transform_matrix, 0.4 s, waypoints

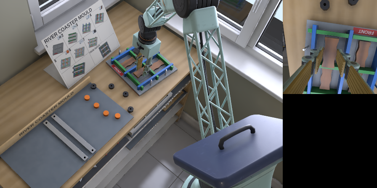R 686 -360 882, 0 1 -100, 99 -14 0, 39. Camera 72 567 2289, 30 -47 -83, -76 -65 9
matrix: 0.141 0.990 -0.003 0.686 0.990 -0.141 0.008 -0.360 0.008 -0.004 -1.000 0.882; gripper: 0.039

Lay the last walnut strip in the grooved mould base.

matrix: 0.142 0.990 0.001 0.686 0.990 -0.142 0.002 -0.360 0.002 0.001 -1.000 0.879; gripper: 0.030
